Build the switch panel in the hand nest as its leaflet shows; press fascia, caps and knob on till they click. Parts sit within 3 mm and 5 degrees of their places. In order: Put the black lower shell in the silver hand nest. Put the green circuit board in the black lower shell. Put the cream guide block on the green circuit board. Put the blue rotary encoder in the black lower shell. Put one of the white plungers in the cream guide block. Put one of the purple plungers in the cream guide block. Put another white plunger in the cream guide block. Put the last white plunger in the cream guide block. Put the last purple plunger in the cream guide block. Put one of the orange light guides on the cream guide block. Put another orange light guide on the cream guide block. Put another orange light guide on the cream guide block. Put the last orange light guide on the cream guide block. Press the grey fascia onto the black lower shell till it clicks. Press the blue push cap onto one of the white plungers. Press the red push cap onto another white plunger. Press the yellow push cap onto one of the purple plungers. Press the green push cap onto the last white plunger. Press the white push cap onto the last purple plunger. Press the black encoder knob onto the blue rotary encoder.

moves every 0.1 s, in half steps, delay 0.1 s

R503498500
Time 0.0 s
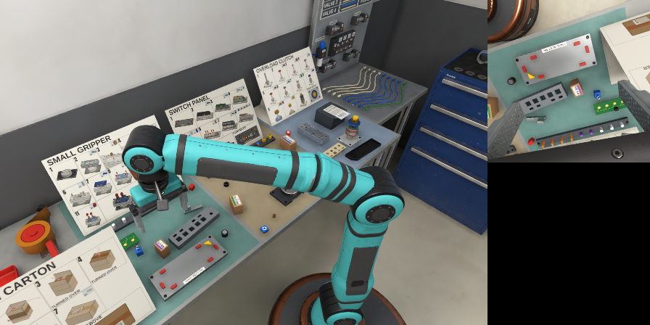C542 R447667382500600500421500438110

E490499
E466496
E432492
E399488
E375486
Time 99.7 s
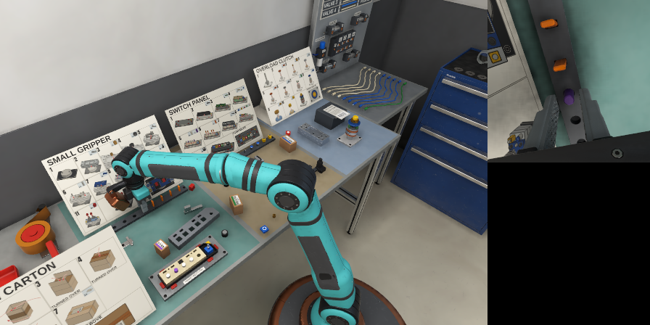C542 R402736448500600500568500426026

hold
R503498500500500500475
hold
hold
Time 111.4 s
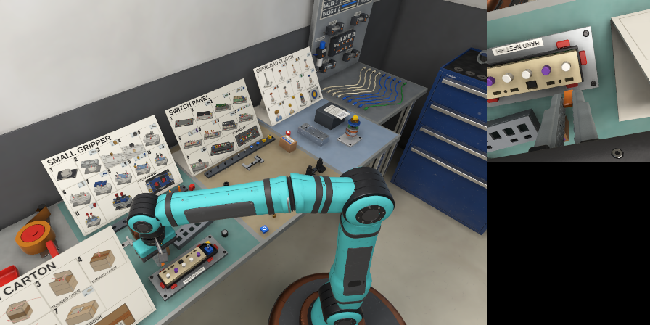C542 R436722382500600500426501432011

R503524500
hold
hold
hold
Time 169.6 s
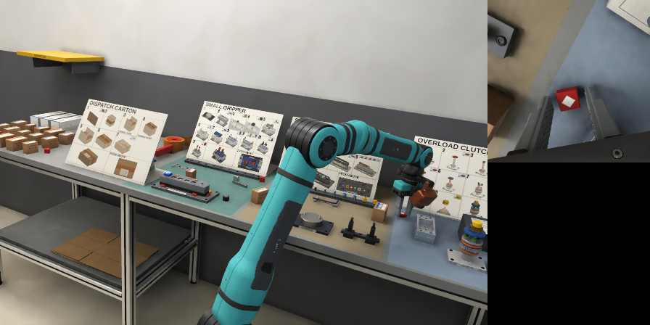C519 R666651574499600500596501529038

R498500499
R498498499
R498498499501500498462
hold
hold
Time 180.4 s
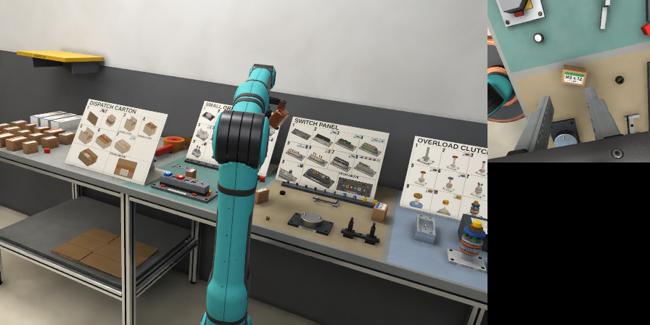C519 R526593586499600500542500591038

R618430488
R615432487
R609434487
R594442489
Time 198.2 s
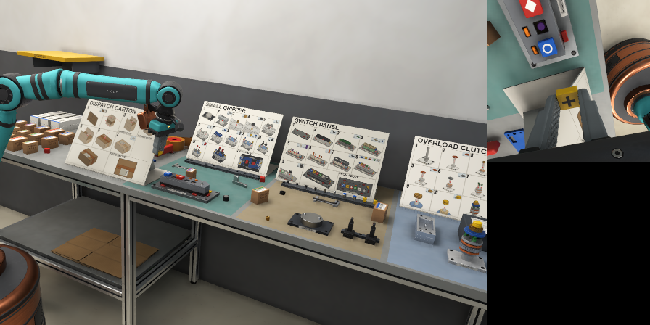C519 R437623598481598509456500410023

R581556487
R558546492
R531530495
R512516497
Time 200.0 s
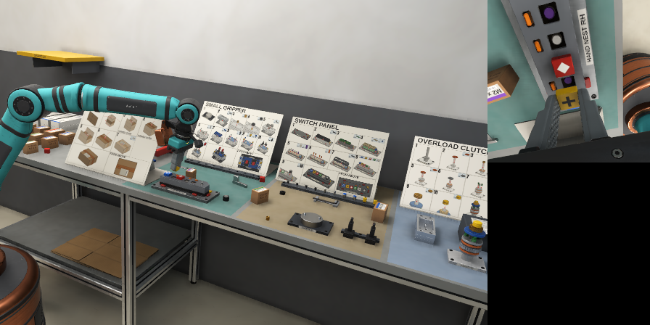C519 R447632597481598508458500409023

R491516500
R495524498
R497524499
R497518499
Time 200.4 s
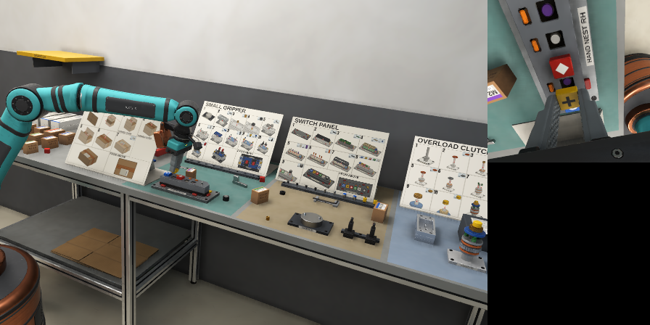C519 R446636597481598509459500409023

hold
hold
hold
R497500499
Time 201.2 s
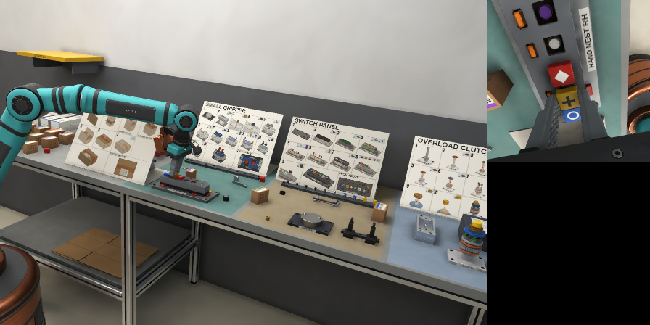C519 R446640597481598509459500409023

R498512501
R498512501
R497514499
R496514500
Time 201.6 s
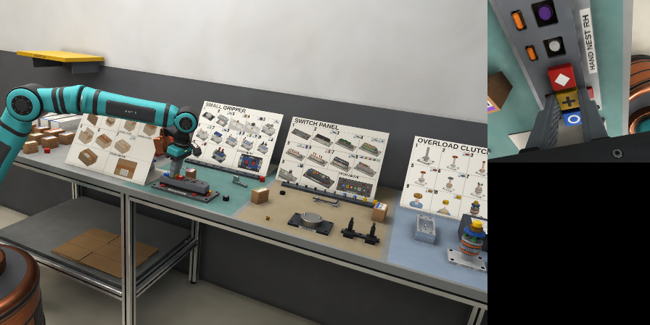C519 R446640597482598509459500409023

hold
R497506499
R497500499
R497496499
R497492499
R497490499
hold
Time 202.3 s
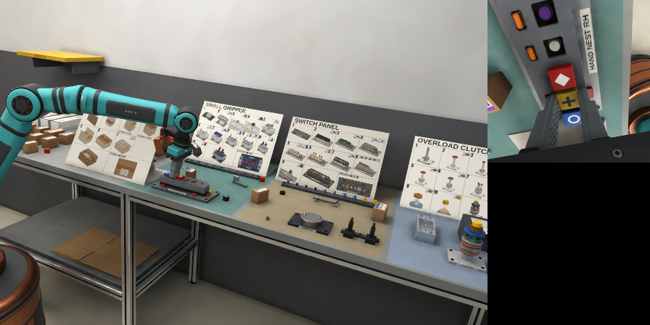C519 R446640597481598509459500409023

hold
R497494499500500500500
hold
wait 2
R497496499
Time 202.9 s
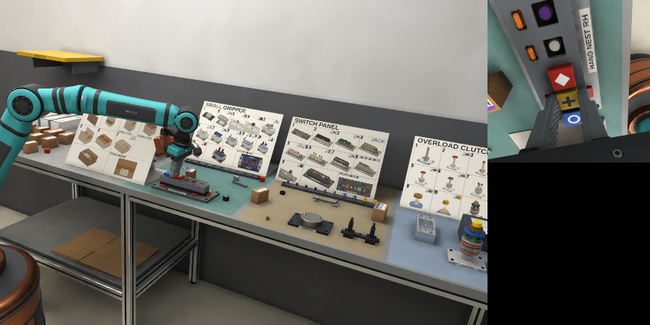C519 R446639597481598509459500409023

R497500499500500500510
hold
hold
hold
hold
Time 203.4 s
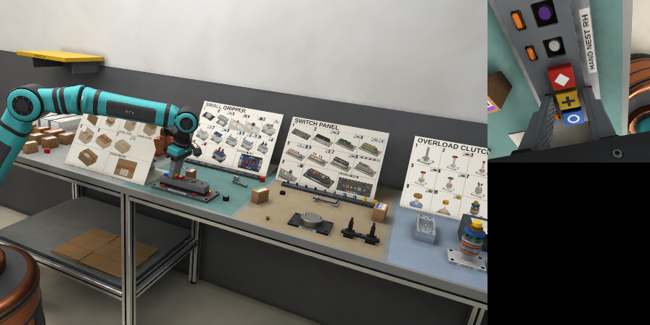C519 R446640597481598509459500409033

R497486499
R497472499499500498500
R494446501498500496500
R487426506497500493500
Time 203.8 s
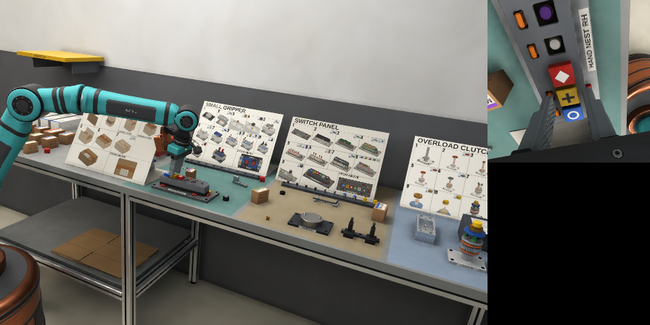C519 R446634597482598508459500409033

R475402512495500489500
R462388517494500487505
R448384526493500485500
R437386531494500487500
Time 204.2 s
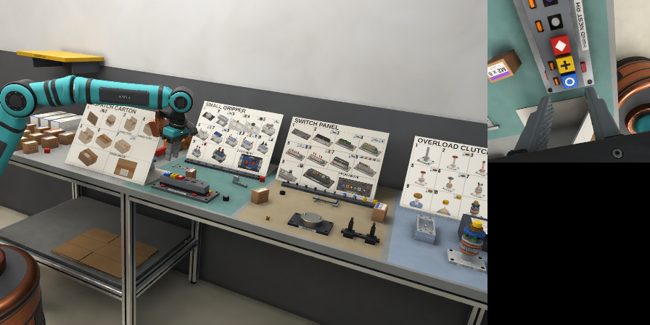C519 R441618600488599505459500409038

R428392539494500487500
R424398546494500487500
R420404552494500487500
R418410557495498489500
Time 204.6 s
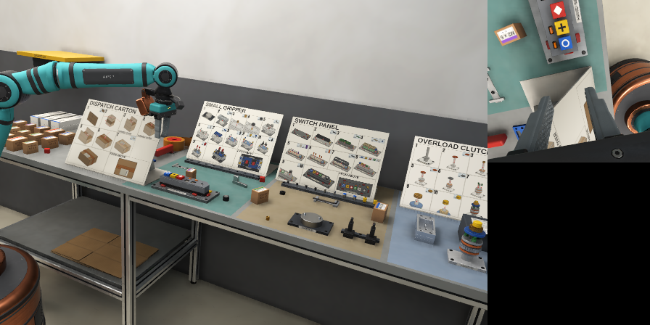C519 R426598609497600501459500409038

R417416564496498491500
R420420571496498491500
R422428581498498490500
R426434590498500490500
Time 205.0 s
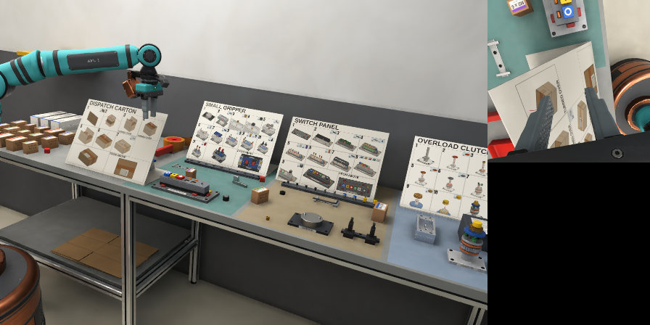C519 R414586620502600498460500409038

R433448602499500492500
R443458613497500493500
R452472620498500495500
R457482624498500495500
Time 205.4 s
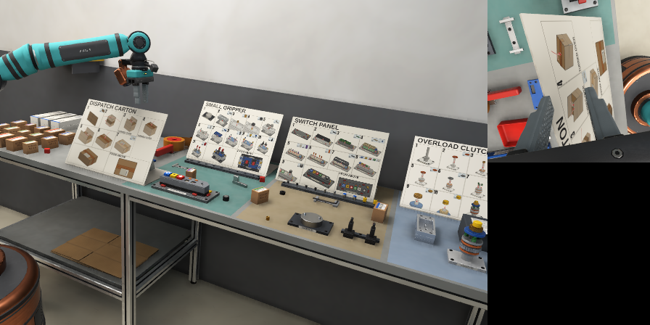C519 R404578639507600496460499409038

R460496627
R460504627500500496500
R459514625500502496500
R456520623499502494500
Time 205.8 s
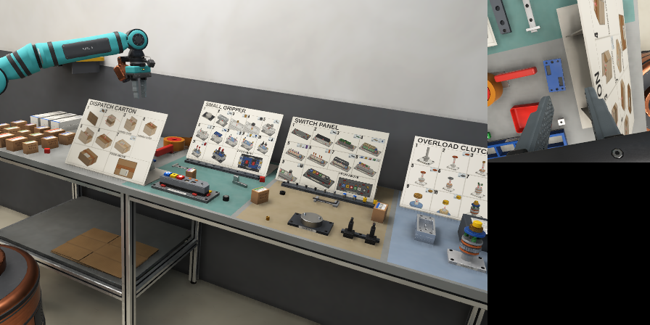C519 R397579662510599495459500409038

R453526620498502495500
R451532619498502495500
R456536619497502495500
R461542620499502494500
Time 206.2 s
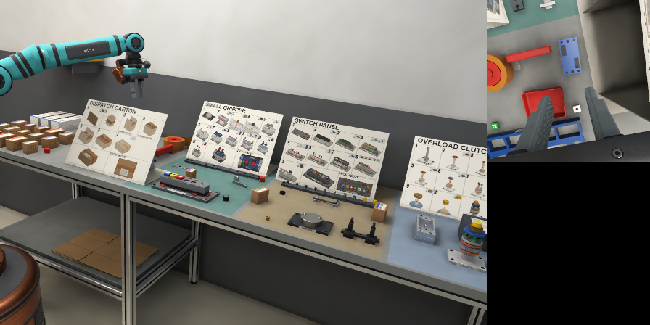C519 R389584684514599493457499409038

R468544619499502494500
R474548618499502494500
R485552621499502494500
R491554620497502495500
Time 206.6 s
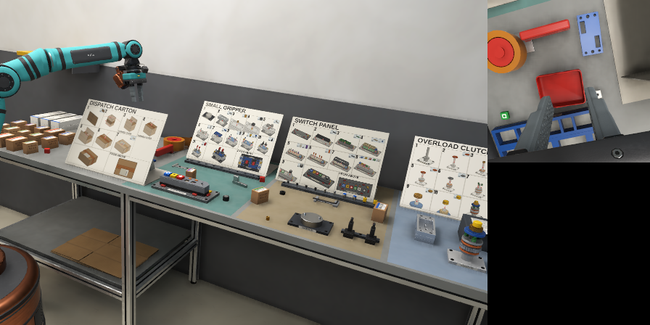C519 R385593705517598491456500410038

R499556621498502496500
R505556618498502496500
R511558615500502496500
R511560615500502496500
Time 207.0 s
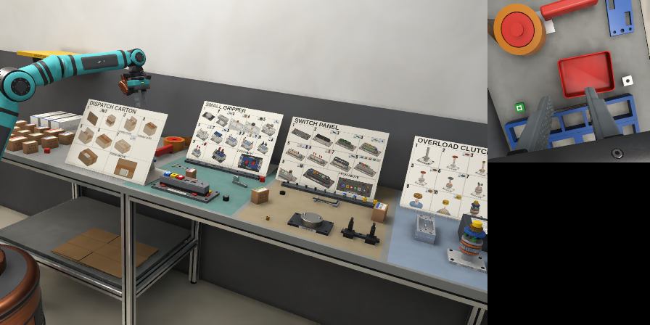C519 R386604726520597489455499411038

R513564614500504496500
R516568611
R519574605499504498500
R517578600499504498500
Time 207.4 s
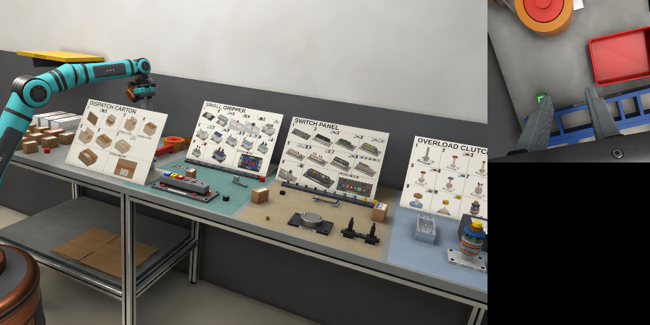C519 R389616747521597488453499412038

R516586589501504497500
R514592576501504497500
R509584550501504497500
R506572527
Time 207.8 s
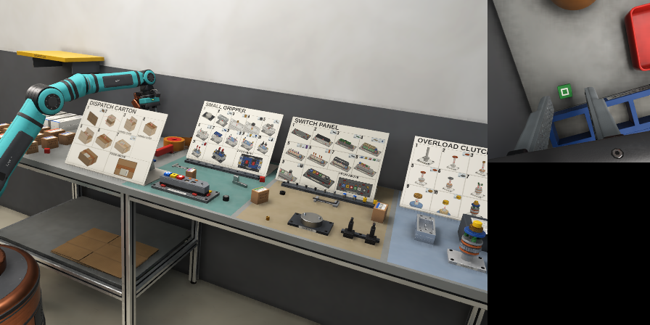C519 R392632761522597487450500413038

R501548509
R498524501
R497508499
hold
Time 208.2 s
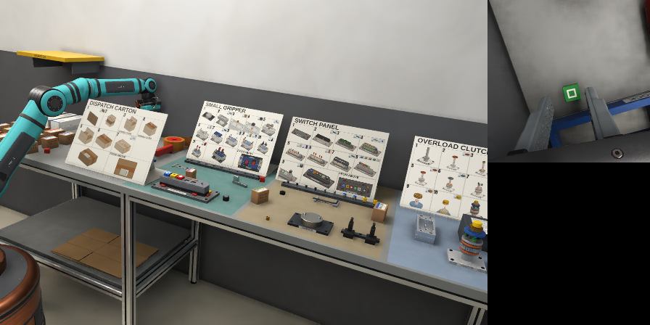C519 R392639762522597487450500413038

hold
R499504498
R499512498
R499528498
R499538498500498500500
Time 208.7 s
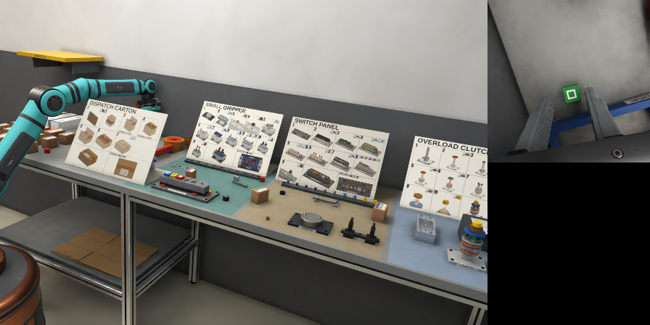C519 R392641762522597487450500413038

R498546497
R498542497
R496532498
R497520499
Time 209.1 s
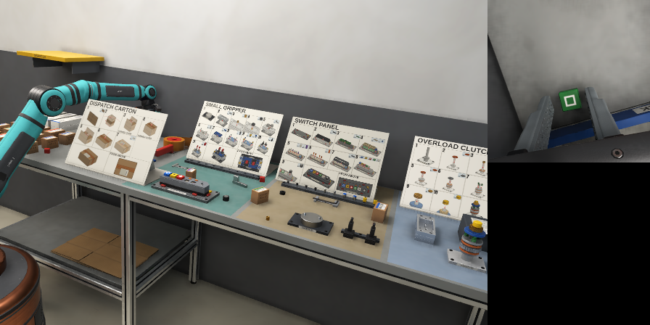C519 R392649762522597487451500413038

R497510499
hold
hold
hold
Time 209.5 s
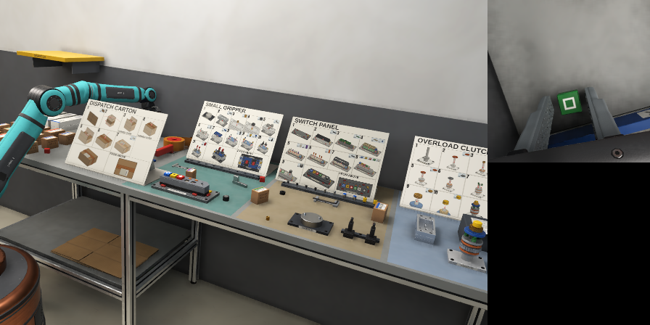C519 R392651762522597487451500413038

R499498498500500500462
hold
hold
hold
hold
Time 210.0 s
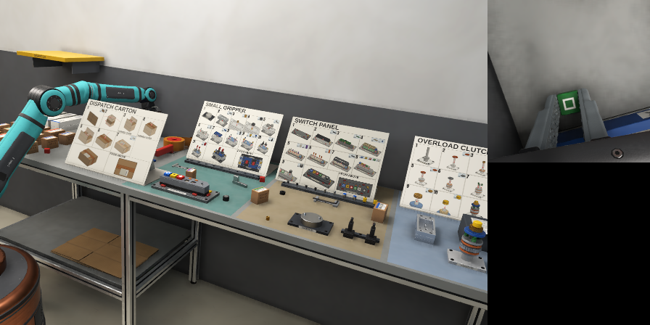C519 R392651762522597487451500413023

hold
R497486499
R497472499
R497448499
R500430496
R504418479500498500500
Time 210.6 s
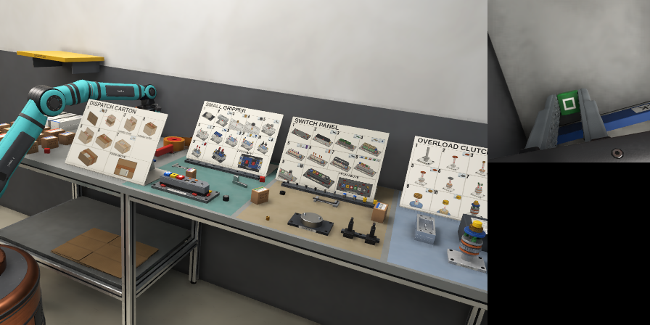C519 R392642762522597487451500413023

R509412458501496502500
R515412429501494502500
R522412408502496504500
R529418393502496504500
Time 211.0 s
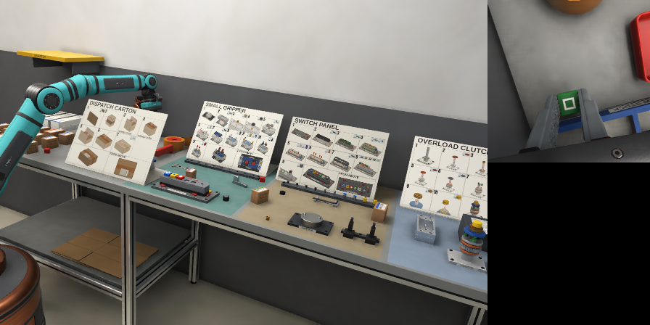C519 R396627749521597489453500412023

R533424387
R535430387501498502500
R537434384501500502500
R541438382502500504500
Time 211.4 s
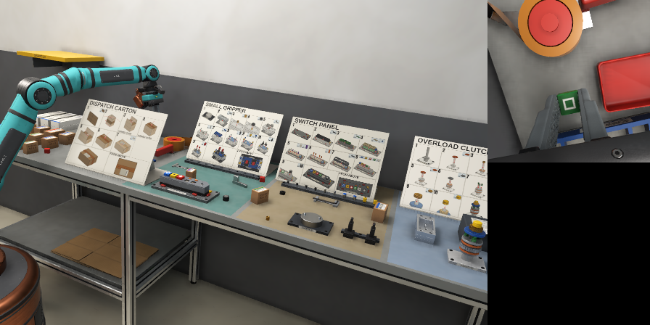C519 R402617732520598490454500411023

R543442381
R547444381501500502500
R550448382501500502500
R557452383
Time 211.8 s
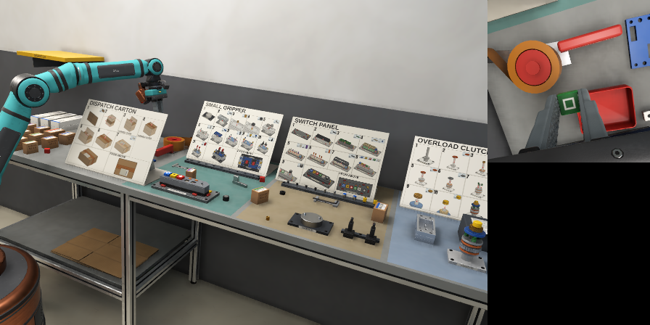C519 R410607711518598492455500411023

R562456383499500503500
R567462385499500503500
R571466388
R574470389
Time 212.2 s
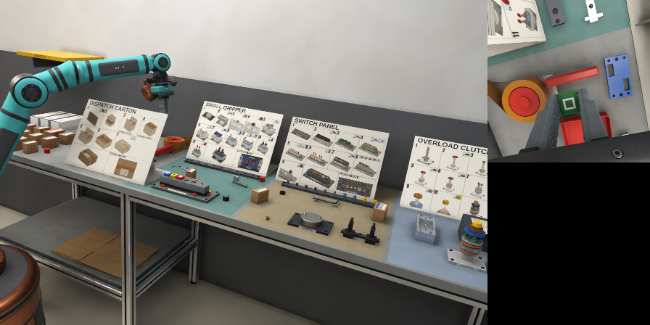C519 R422601690516598492455500411023

R576472390500500500500
R579476390
R582480391
R582484391500502500500
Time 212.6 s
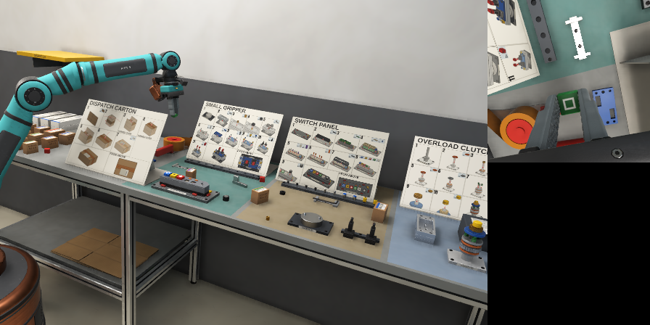C519 R437597671515599493455500411023

R582488391
R581490390
R578494388500502500500
R570498383
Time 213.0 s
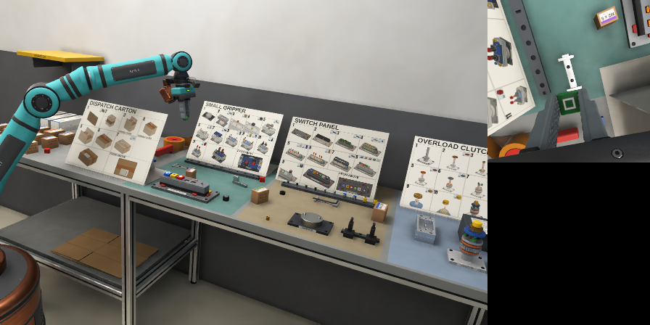C519 R452595652515599493454500411023

R564502379
R554508375
R543516371499502498500
R530532372
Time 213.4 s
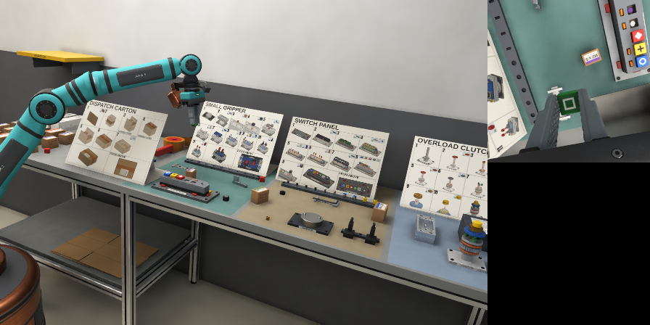C519 R462597630514599493454500411023

R515546373496500497500
R501560379495496496500
R492572387497494495500
R485584397496494493500
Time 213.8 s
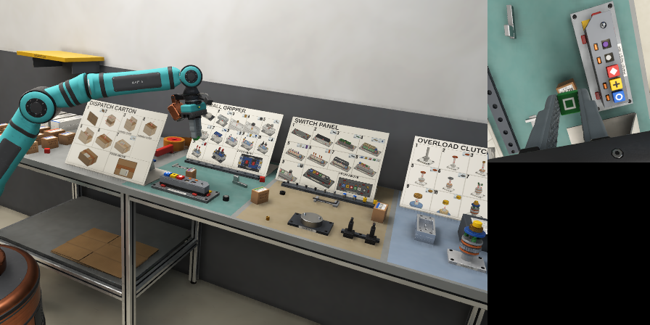C519 R464609606517598492455500411023

R481592404496494493500
R479602421496496491500
R480604436497496493500
R485596459497498493500
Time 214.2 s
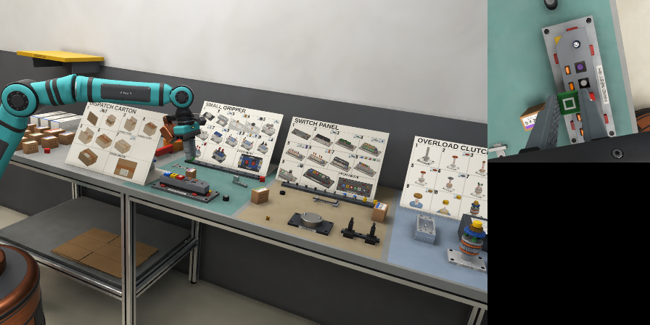C519 R462626593521597490457500410023

R491580480
R493550494
R496526500
hold
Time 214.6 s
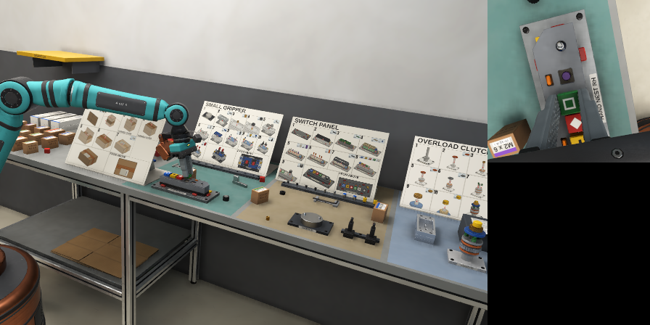C519 R461637590523597489458500409023

R497500499
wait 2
R497498499
R497500497
R497506497
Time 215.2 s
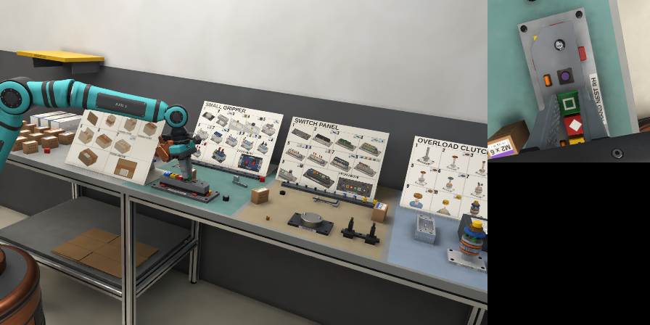C519 R461638590523597489458500409023

R499510498
R499512498
R499512498
R499512498
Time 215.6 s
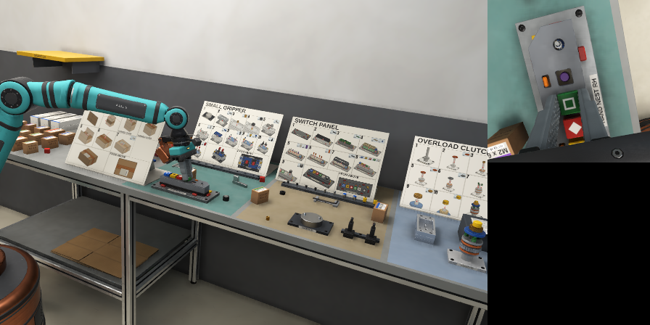C519 R461639590523597489458500409023

R499516498
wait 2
R499508498
R497500499
R497496499
R497492499
R497490499
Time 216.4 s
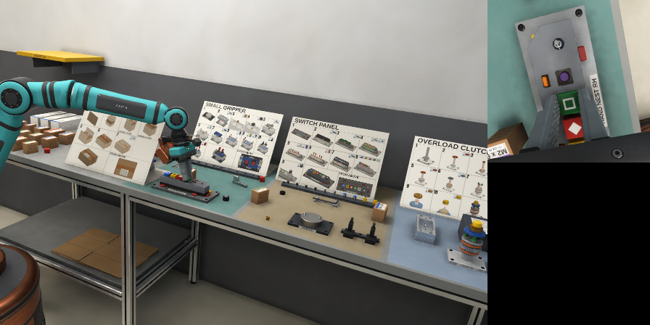C519 R461640590523597489458500409023

hold
hold
hold
hold
R497498499
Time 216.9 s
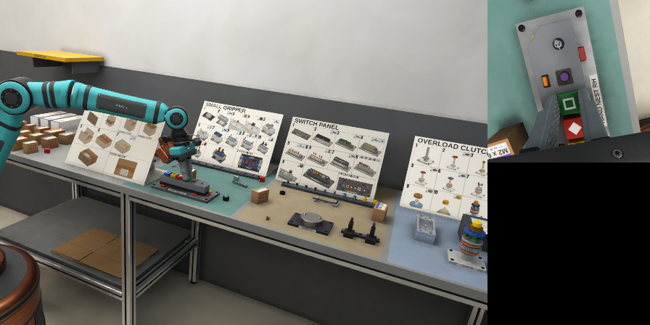C519 R461639590523597489458500409023

R497500499500500500510
R497500499
hold
hold
R497496499
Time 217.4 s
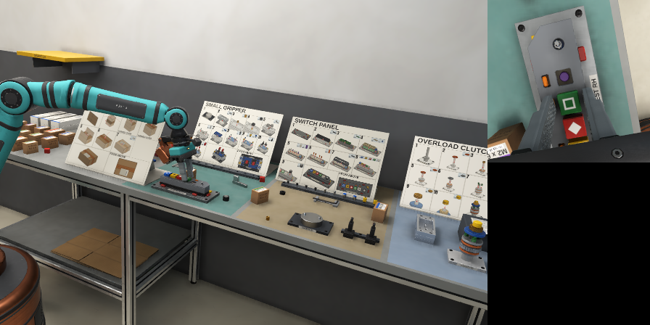C519 R461640590523597489458500409033

R497488499
R497476499500502500500
R496460500501512502500
R495444503504526505500
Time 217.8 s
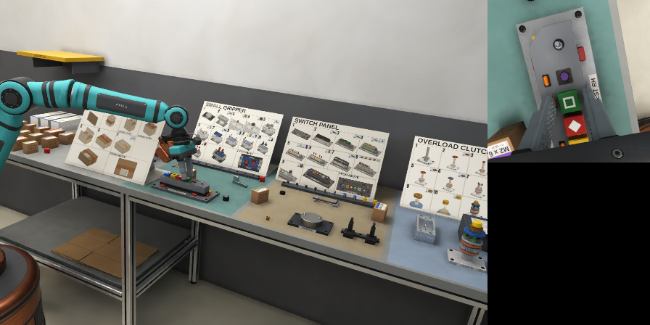C519 R461637590522597489456500410033

R488424508507546510500
R479404516509562513505
R465384530511574514500
R450374543514580512500
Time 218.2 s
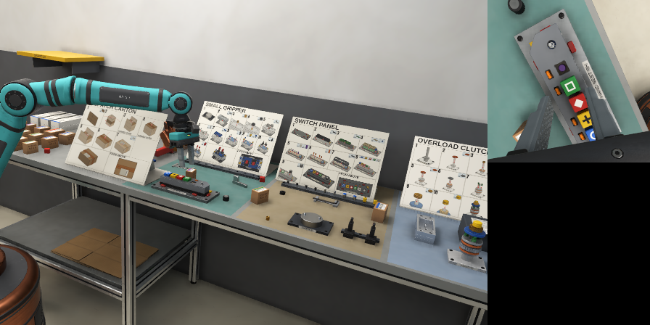C519 R458621593512599488429500430038

R435374554516580510500
R425380561515578509500
R417388570515574506500
R414396578514572504500
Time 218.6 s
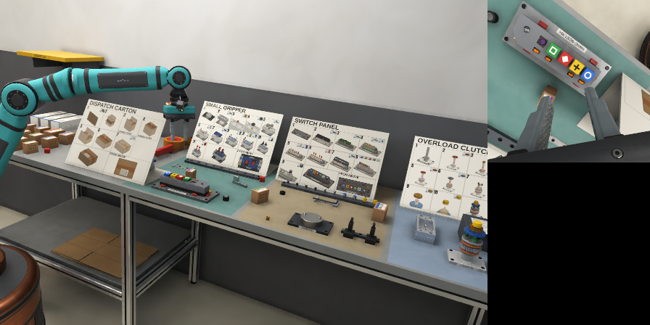C519 R446600603502600494404500471038

R409406585514568502500
R406414588514566501500
R404428595514564499500
R400436598514564498500
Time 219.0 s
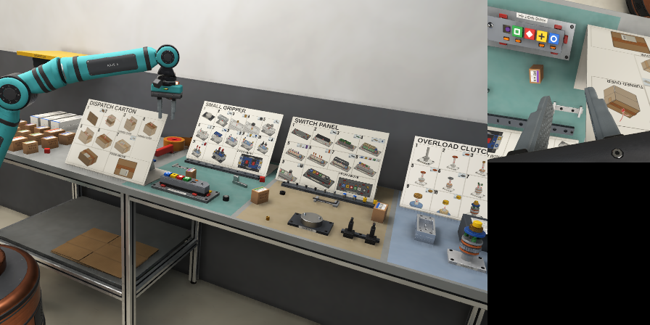C519 R430585619501600502401501512038

R400450603514564496500
R399464607514564497500
R402480610513564496500
R404494613513562494500
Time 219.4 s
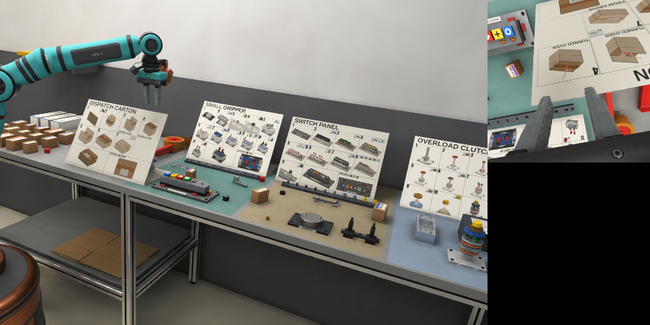C519 R413578638505600508413500550038

R407508615511560491500
R410520615510558490500
R415534615509556489500
R420544614510554490500
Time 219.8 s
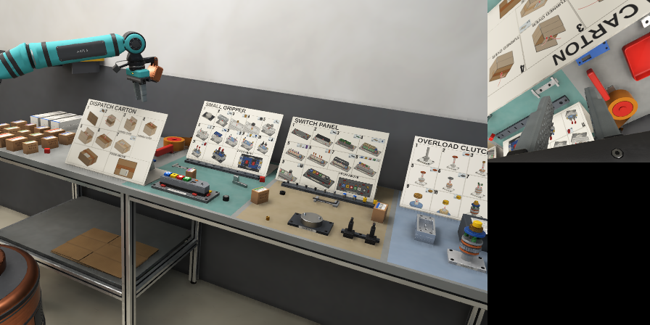C519 R397582658514599510437501578038

R423556610509554489500
R425566606507556486500
R425578596506560485500
R422584585506562481500
